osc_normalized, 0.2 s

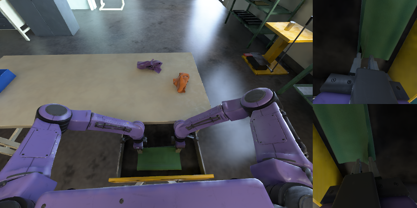R 329 -149 690, -22 0 -97, 97 -3 -22, 24. L 335 87 691, -23 1 -97, -97 3 23, 24. Base. Head -3 54. Camera 123 -4 1475, 58 -3 -81, -5 -100 0

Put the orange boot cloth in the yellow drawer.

[0.066, 0.000, 0.109, 0.006, -0.049, 0.001, 0.49, 0.069, 0.002, 0.106, -0.002, -0.050, -0.001, 0.49, 0.000, 0.000, 0.000, 0.000, 0.000]
